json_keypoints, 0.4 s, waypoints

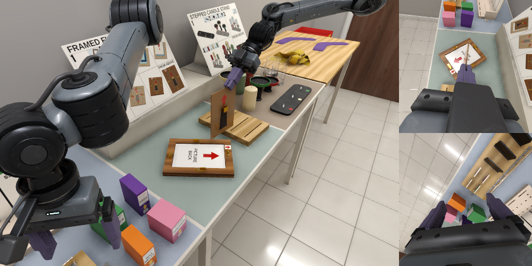R 598 -228 210, 2 3 -100, 25 -97 -3, 94. L 24 5 230, 60 -47 -64, -63 -78 -2, 2. Base. Camera 796 -17 589, -80 -8 -59, -10 99 0
{"right": {"points": [595.9, -231.8, 329.5, 584.2, -172.5, 211.2, 612.8, -282.8, 208.0]}, "left": {"points": [-48.5, 61.7, 307.4, 17.3, -3.2, 230.0, 31.0, 13.7, 230.5]}, "base": [0.0, 0.0, 0.000]}

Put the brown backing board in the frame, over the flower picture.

{"right": {"points": [596.0, -231.4, 329.4, 584.2, -172.0, 211.2, 612.9, -282.3, 207.9]}, "left": {"points": [-5.0, 67.0, 304.7, 42.4, -12.3, 227.6, 59.6, -2.4, 230.5]}}
